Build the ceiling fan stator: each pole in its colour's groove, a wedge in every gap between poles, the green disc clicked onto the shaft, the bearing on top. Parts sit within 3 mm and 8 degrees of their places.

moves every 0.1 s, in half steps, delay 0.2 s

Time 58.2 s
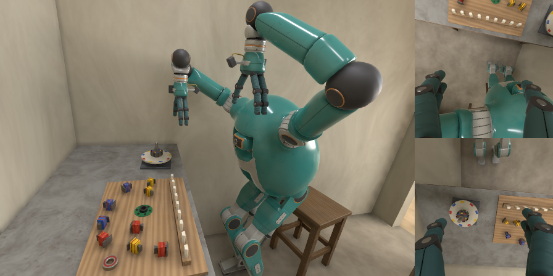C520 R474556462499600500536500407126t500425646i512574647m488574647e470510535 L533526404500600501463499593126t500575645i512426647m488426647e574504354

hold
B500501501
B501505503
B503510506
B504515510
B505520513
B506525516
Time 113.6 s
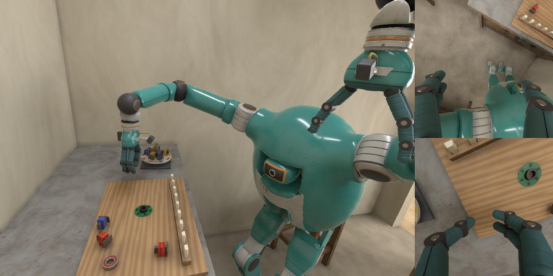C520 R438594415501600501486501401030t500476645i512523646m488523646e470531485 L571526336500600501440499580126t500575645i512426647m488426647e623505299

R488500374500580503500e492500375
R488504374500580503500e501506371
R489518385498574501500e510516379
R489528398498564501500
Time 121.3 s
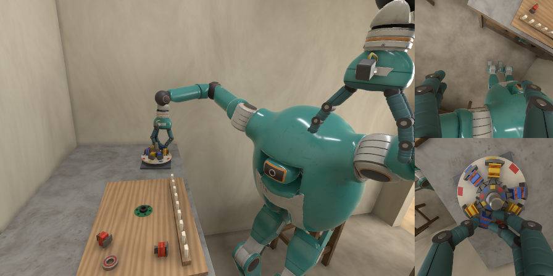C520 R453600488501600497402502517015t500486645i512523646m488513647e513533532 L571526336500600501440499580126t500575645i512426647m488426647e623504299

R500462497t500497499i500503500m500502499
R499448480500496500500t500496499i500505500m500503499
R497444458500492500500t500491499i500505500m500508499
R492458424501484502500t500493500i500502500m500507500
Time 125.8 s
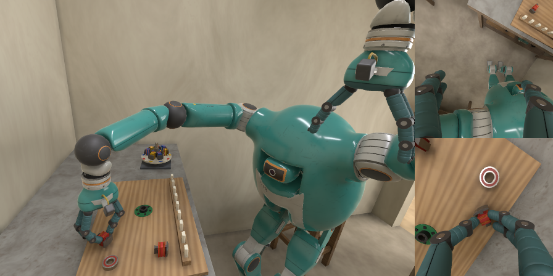C520 R440608355500600500430500429018t500484646i512514647m488523646e474543420 L571526336500600501440499580126t500575645i512426647m488426647e623504299

Rt500507499i500490497
Rt500508498i500488496
Rt500509497i500486495
Ri500484493
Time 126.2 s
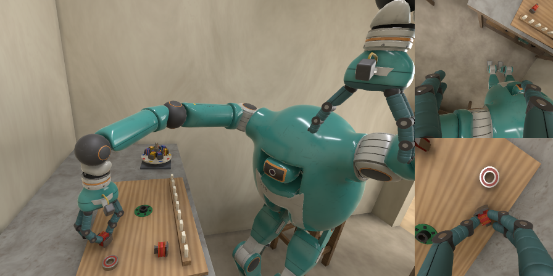C520 R440608355500600500430500429016t500485646i512514648m488523646e474543420 L571526336500600501440499580126t500575645i512426647m488426647e623504299

hold
hold
R500490500
R501476502
R500448510500504500500e497464513
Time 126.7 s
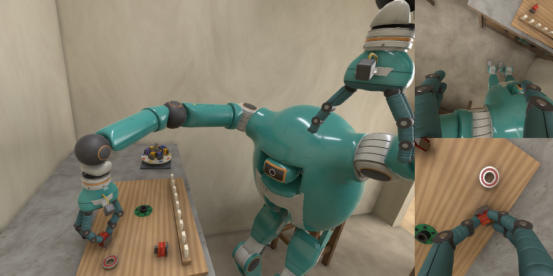C520 R440608355500600500430500429015t500485646i512513647m488523646e474543420 L571526336500600501440499580126t500575645i512426647m488426647e623504299

R499424527500512500500
R499422560500530500500
R499436591502548499500
R496462616502558499500
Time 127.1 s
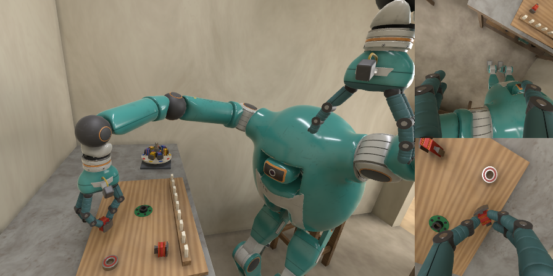C520 R440596358499600500425499433015t500485646i512513647m488523646e473537424 L571526336500600501440499580126t500575645i512426647m488426647e623504299

R497486623502562499500e482470630
R498498628502566499500e492476630
R499500629500566497500e501482625
R499500629500566497500
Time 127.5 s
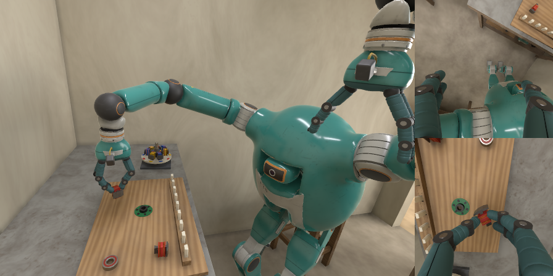C520 R439589384499600500404499472015t500485646i512513647m488523646e468528449 L571526336500600501440499580126t500575645i512426647m488426647e623504299

R498498628500566500500
R498500628502564499500
R498498628502564499500
R498500628502566499500
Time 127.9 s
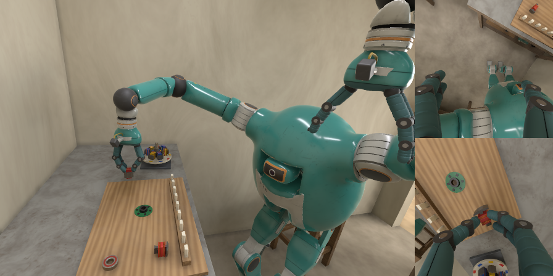C520 R439589411499600499402500520015t500485646i512513647m488523646e470525476 L571526336500600501440499580126t500575645i512426647m488426647e623504299

R497500626502564499500
R497500626502564499500
R498498625502564499500
R497500626502564499500
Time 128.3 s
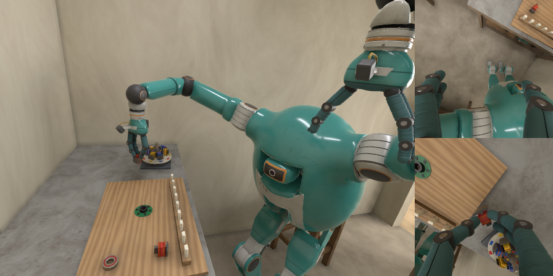C520 R439589439500600500423500564015t500485646i512513647m488523646e478527499 L571526336500600501440499580126t500575645i512426647m488426647e623504299

R498504618501560502500
R498512597501548502500
R499516565502534499500
R499512534502518499500
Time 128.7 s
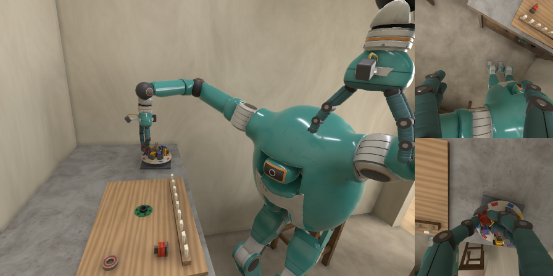C520 R439590466500600500460500592015t500485646i512513647m488523646e491529516 L571526336500600501440499580126t500575645i512426647m488426647e623504299

R499506511500506500500
hold
hold
hold
